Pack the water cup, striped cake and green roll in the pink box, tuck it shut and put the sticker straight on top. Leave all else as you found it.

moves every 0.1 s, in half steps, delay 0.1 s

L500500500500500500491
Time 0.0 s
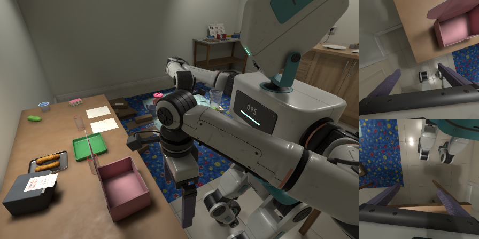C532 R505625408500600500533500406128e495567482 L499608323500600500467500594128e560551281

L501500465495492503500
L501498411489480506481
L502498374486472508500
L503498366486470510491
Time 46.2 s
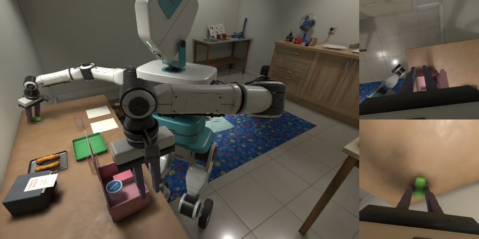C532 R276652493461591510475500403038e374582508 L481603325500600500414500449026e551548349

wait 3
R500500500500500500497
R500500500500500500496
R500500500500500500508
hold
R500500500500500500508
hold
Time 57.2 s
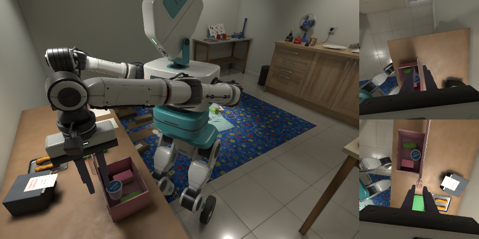C532 R416601383500600500413500450025e388551451 L449601327500600500414500450026e505554372

R502500500 L504500501
hold
hold
R500500500
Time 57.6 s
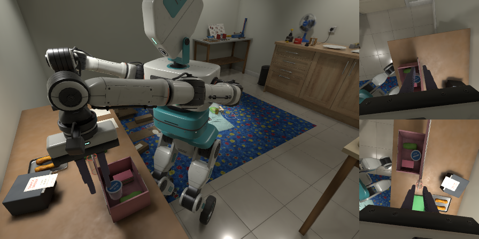C532 R417601383500600500413500450025e388551450 L449601327500600500414500450026e507553371

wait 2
R502534500500500500491 L500534500500500500491
R502564500500504500500 L502564500500494500490
R504558501500528500500 L506558501500472500500
R508532502500552500500 L507532505500448500500
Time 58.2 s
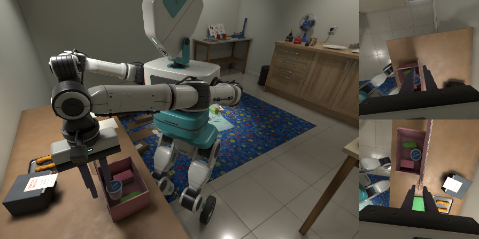C532 R417608383500600500413500451025e387554451 L450608327500600500414500448025e512555367

R515512505498566500484 L512512511500432500484
R519504506498574500500 L514504513500426500500
R522502504500576500500 L515502515500424500500
R524500503502576500500e511480494 L517500519500424500500
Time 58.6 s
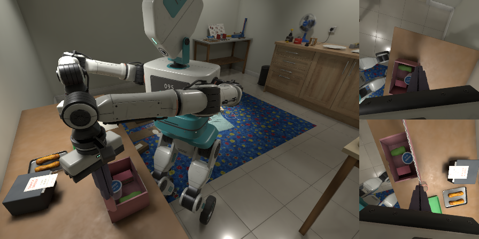C532 R421612384500600499400500503001e387554451 L452612330500600500453500412001e520554362

R524500501502576500500e514478492 L514500521500422500500
R523500496502578500500e514484490 L510500520500422500500
R520500492502578498500e517486487 L504500519500422498500
R518500489502576498500 L502500521500422498500
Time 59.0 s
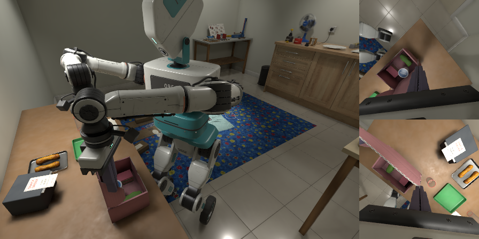C532 R426612383499600499418500557001e391549448 L453612336499600500508500400001e524551361

R519502487500576500500 L500502520500422502500e512480502
R520504490497572506500 L502504521497428506500
R524510501489548514500 L513510517493452517500
R528518514485520524500 L528518514487480526500
